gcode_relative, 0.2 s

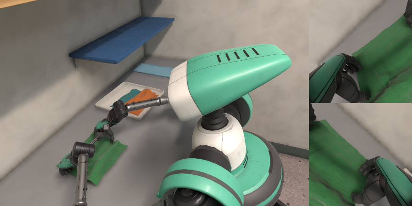R 606 -107 15, 0 1 -100, 100 5 0, 54, tips 15 13 124, 21 84 126, 4 81 125, -12 80 122, -28 82 109. L 607 99 15, 1 -1 -100, -100 8 -1, 60, tips 15 -9 124, 21 -85 125, 4 -84 125, -13 -85 121, -28 -88 110. Base. Camera 41 514 760, 35 -75 -56, -92 -39 -5

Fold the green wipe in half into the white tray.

T1 G91 G1 X0.0 Y0.0 Z0.0 A0.0 B0.0 C0.0 S66.4
T1 M100 (thumb) -0.1 -8.2 0.1
T1 M100 (index) 0.0 3.6 0.0
T1 M100 (middle) 0.0 4.5 0.3
T1 M100 (ring) 0.0 7.0 0.8
T1 M100 (little) 1.0 3.6 0.0
T2 G91 G1 X1.8 Y-0.5 Z0.0 A0.0 B0.0 C0.0 S73.9
T2 M100 (thumb) 0.3 4.3 -0.9
T2 M100 (index) 0.0 -1.4 0.0
T2 M100 (middle) 0.0 -2.4 0.0
T2 M100 (ring) 0.0 -3.1 0.0
T2 M100 (little) -0.1 -2.2 -0.7
